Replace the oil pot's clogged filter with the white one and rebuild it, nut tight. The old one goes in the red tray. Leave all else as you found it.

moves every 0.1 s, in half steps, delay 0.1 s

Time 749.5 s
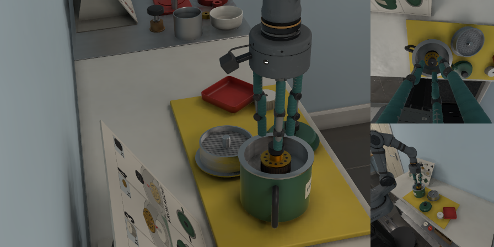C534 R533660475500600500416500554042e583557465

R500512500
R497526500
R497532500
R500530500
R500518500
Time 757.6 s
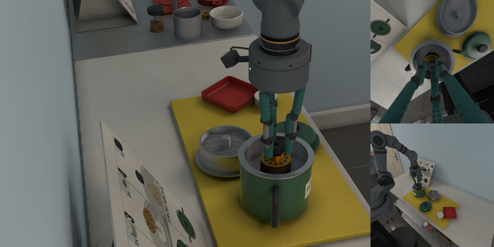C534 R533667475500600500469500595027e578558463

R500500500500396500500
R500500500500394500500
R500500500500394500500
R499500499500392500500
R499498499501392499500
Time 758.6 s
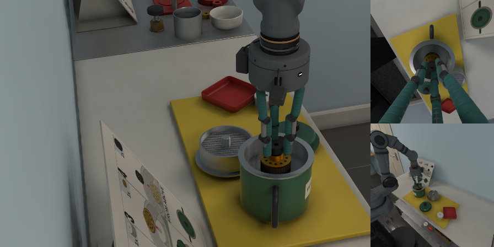C534 R533667475500600500431500428027e579557471

R499498499500392500500
R499498499501392499500
R499498499501394499500
R497498497500394500500
R497498497500392500500
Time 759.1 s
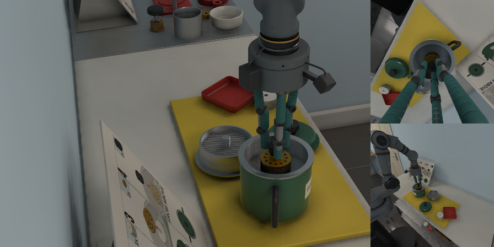C534 R533667475500600500524500403027e579557476

R497498497500392500500
R497498497500392500500
R497498497500392500500
R497498497500394500500
R497498497500394500500
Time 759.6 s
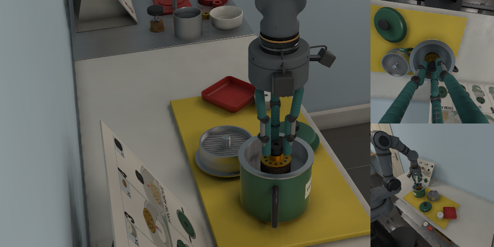C534 R533667475500600500595500468027e579557482

R497498497500392500500
R497498497501392501500
R497498497501392501500
R497498497500400500500
R497498497500438500500
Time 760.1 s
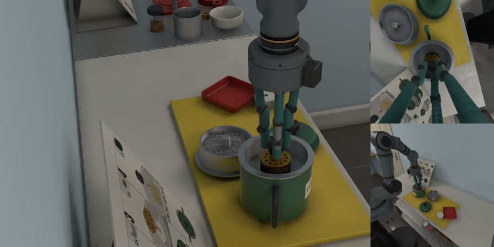C534 R533667475500600500584500554027e578557485

R497498497501478501500
hold
hold
R497498497500502500510
R497498497500504500500
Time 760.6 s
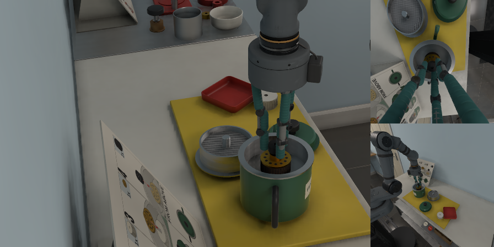C534 R533666475500600500572500569029e578557486

R499500499500510500500
R499500501501522501500
R500500503500556500500
R500500500500588500500
R501500499500604500500
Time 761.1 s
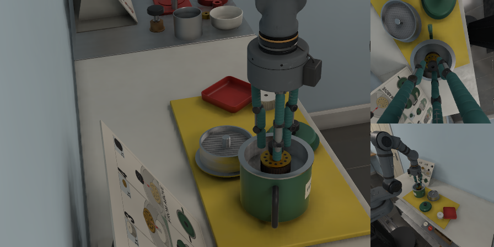C534 R533666475500600500594500535037e578557485

R501500499500606500500
R500500500500606500500
R499500501500606500500
R500500500500606500500
R500500500500606500500
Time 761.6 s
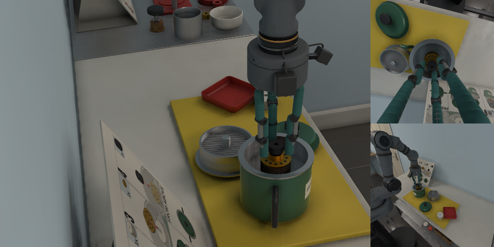C534 R533666475500600500586500449037e579557482

R500500500500604500500
R501500501500604500500
R501500501500606500500
R501500499500608500500
R501500499500606500500
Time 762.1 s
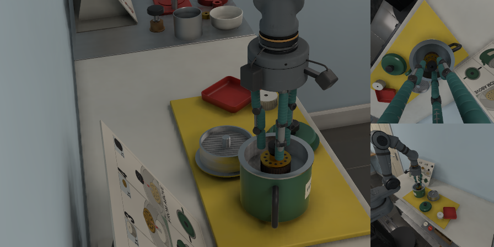C534 R533666475500600499505499400037e579557477

R500500500501606499500
R500500500501606499500
R500500500501604501500
R500500500501604501500
R501500501500606500500
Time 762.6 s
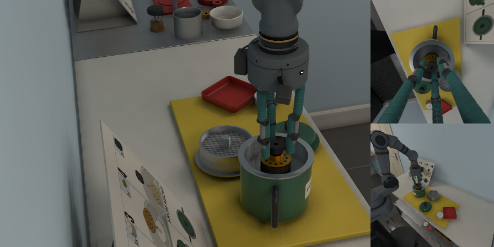C534 R533666475500600500419500441037e579557472

R500500500500606500500
R500500500501606501500
R500500500501606501500
R500500500500606500500
R500500500500606500500
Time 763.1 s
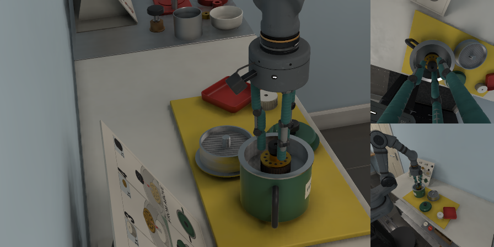C534 R533666475500600499410500544037e579557466

R500500500500606500500
R500500500500604500500
R503500500501600499479
R500500500501564499500
hold
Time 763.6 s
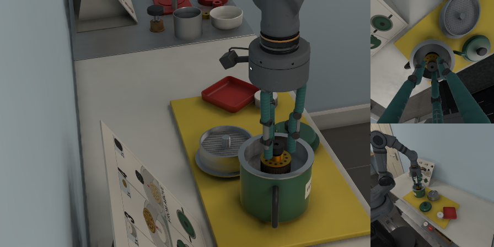C534 R533666475500600500473500596035e579558464

R500500500
R500500500500488500500
R500500500500450500500
R500500500500412500500
R500500500500396500500
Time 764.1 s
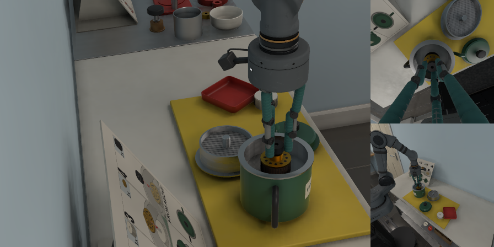C534 R533666475500600500445500584027e578558464

R500500500500392500500
R500500500500392500500
R500500500500392500500
R499500499500392500500
R499500499500392500500
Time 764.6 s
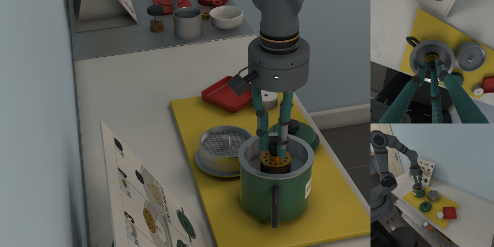C534 R533666475500600500400500498027e579557468

R499500499500394500500
R499500499500394500500
R499500499500392500500
R499500499500392500500
R499500499500392500500
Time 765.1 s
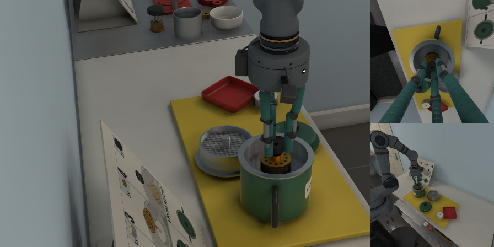C534 R533666475500600500447500415027e579557473

R499500499500394500500
R499500499500392500500
R499500499500392500500
R497500497500394500500
R497500497500394500500
